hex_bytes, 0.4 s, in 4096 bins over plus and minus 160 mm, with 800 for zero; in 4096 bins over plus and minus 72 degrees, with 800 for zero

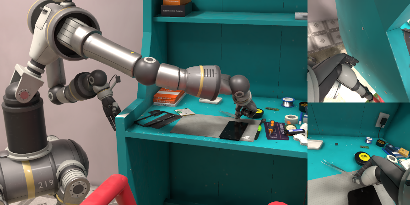R 299 637 1604, -28 89 35, 86 7 51, 0, tips 14 32 105, 14 42 105, 5 36 58, -8 34 51, -18 34 46. L -157 681 1697, 25 41 -88, -31 -83 -47, 81, tips 13 10 103, 18 -89 104, 3 -89 105, -11 -90 102, -24 -88 86. Camera 1407, -1 34 94, 100 3 0

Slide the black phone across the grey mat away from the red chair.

8287E47EB7E7807749FFF7F17FA7FC8008008008008008008008008007FD7F380C800800800800800800000800800800800800800800800800800800800800800800
